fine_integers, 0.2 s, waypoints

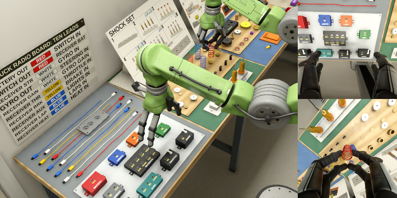R 570 -163 135, 2 -1 -100, 66 75 1, 19, tips 19 -18 146, 18 18 146, -18 7 143, -18 -7 143. L 472 311 152, 0 0 -100, 0 -100 0, 126, tips 18 74 147, 18 -74 147, -18 -74 147, -18 74 147. Base. Camera 34 832 910, 49 -54 -69, -79 -61 -8
56993,-16252,13461,10994,29246,6,1947,1853,-1789,14643,1842,1758,14629,-1842,691,14268,-1842,-704,14268,47202,31086,15152,31402,0,-6,12610,1842,7400,14657,1842,-7406,14654,-1842,-7406,14654,-1842,7407,14654,0,0,0

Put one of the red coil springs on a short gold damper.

53573,-11647,14090,10162,29760,2,536,1853,-873,14331,1842,463,14203,-1842,525,14208,-1842,-539,14210,47269,31062,15136,31405,-1,27,12610,1842,7401,14657,1842,-7407,14654,-1842,-7406,14654,-1842,7408,14653,2,12,0
